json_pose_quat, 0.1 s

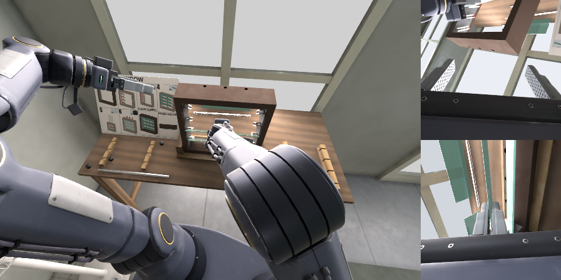R 487 174 205, 68 20 -71, -68 -21 -71, 4. L 372 387 438, 66 -52 -54, 41 85 -32, 110. Base. Camera 41 31 750, 57 24 -78, 39 -92 0
{"right": {"position": [0.487, 0.174, 0.205], "rotation": [0.306, -0.742, 0.551, -0.230], "gripper": 0.004}, "left": {"position": [0.372, 0.387, 0.438], "rotation": [0.414, 0.120, 0.869, -0.241], "gripper": 0.110}, "base": [0.000, 0.000, 0.000]}

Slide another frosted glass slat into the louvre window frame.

{"right": {"position": [0.501, 0.178, 0.192], "rotation": [0.307, -0.741, 0.551, -0.232], "gripper": 0.000}, "left": {"position": [0.373, 0.387, 0.438]}}
